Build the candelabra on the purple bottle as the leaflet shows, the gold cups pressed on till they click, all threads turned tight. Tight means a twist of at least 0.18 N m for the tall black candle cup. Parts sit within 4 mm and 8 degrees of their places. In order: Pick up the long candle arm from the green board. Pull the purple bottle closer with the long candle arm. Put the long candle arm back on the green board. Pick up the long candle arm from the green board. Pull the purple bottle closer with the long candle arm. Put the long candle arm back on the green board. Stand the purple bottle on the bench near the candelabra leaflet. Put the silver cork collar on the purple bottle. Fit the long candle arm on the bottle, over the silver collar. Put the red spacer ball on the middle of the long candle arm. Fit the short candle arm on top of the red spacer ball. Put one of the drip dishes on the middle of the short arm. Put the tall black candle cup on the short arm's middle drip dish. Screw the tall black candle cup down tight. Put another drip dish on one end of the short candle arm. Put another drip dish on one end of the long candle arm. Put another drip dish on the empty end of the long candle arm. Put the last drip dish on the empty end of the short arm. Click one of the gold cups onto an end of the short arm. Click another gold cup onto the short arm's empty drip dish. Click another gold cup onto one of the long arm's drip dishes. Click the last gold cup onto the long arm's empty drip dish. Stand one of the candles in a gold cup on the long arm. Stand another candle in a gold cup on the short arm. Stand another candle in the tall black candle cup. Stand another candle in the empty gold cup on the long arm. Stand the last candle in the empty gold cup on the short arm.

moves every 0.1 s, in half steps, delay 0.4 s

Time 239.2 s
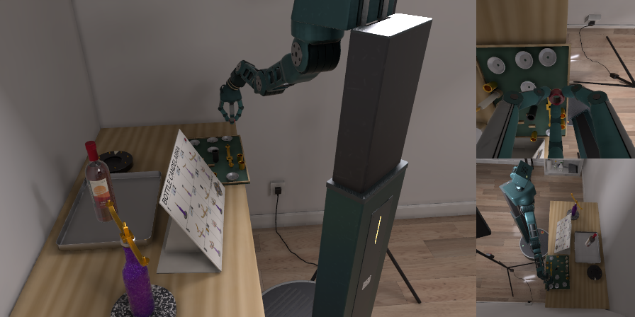C531 R491688645500600501590500457023t500481652i518510652m483510652e528621575

R500474500e498456504
R500488500
hold
hold
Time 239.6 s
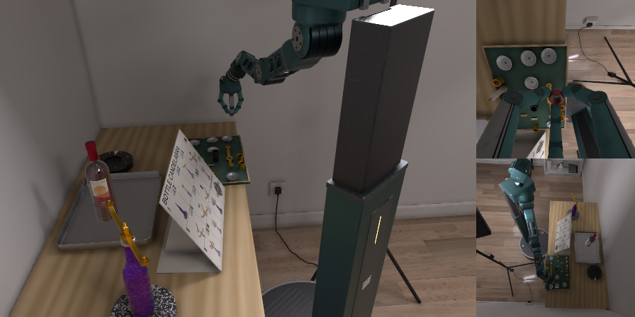C531 R491679645500600501590500457023t500481652i518510652m483510652e528611575

hold
hold
R497484488500496500500
R491470471500492500500
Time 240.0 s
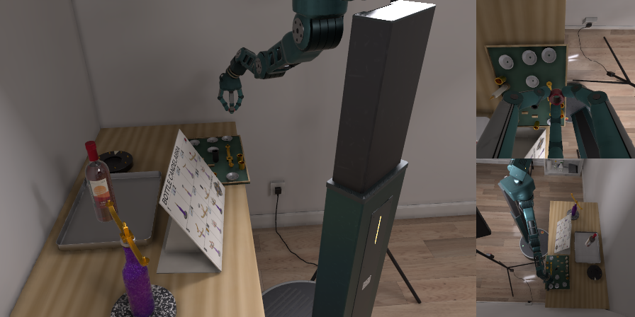C531 R491676645500600501590500457023t500481652i518510652m483510652e528606575

R485466441498486500500
R476466416498480500500
R470468394498474500500
R467470380500470498500
R466474372498468498500
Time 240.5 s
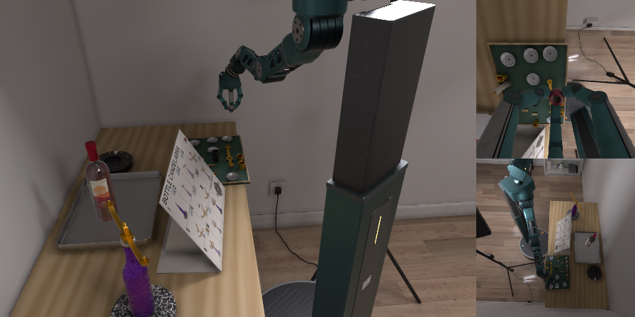C531 R491674642500600501591500460023t500481652i518510652m483510652e528610572

R466476370498468500500i488494495m512495495
R464476371496468500500i488494495m512495495
R464478371496468500500i488494495m512495495
R464478369496468500500m512495495
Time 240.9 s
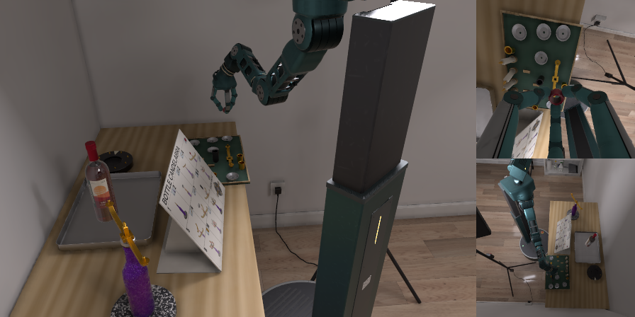C531 R485667622500600501597500476023t500481652i518510652m483510652e528625559

R464478369498468500500m512495495
R464478371498468500500m512495495
R464478371498468500500m512495494
R464480371496468500500m512495494
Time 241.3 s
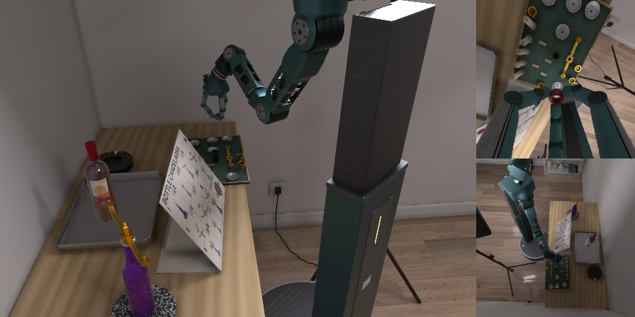C531 R478662596500600501600500498023t500481652i518510652m483510652e527634545

R464480371498466500500m512495494
R466480370498466500500m511495495
R466480368498466500500m511495495
R466482368498466500500m511495495
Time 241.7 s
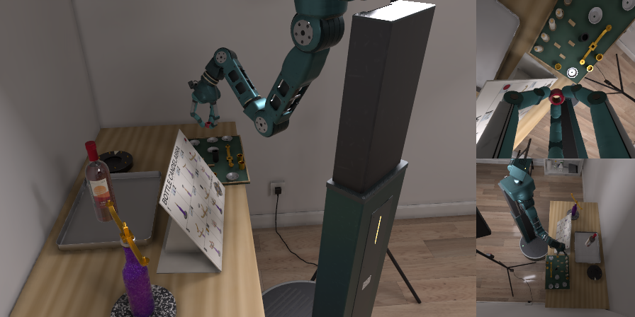C531 R471657569499600501598501520023t500481652i518510652m483510652e526638533

R466480370498466500500m512495495
R466480370498466500500i488494494m512495495
R466480370498464500500i488494494m512495495
R466482368498464500500m512495495
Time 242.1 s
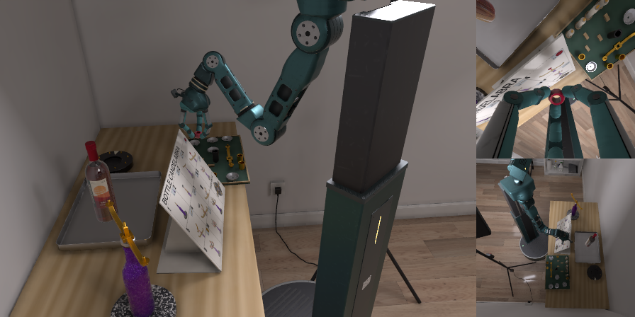C531 R465653542499600500590501543023t500481652i518510652m483510652e523640524

R466482368498464500500m512495495
R468482370498464500500m512495495
R468482370498462500500i488494495m512495495
R470482368498462500500i488494495m512495495
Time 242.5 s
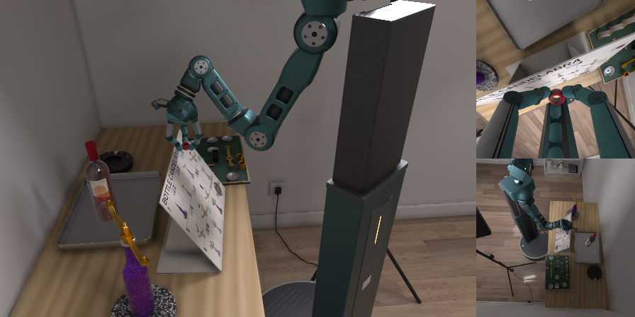C531 R458649515499600500577500564023t500481652i518510652m483510652e517639515

R470482368498462500500i488494495m512495495
R470482370498462500500i488494494m512495494
R470482370498460500500i488494494m512495494
R470480370498460500500i488494494m512495494
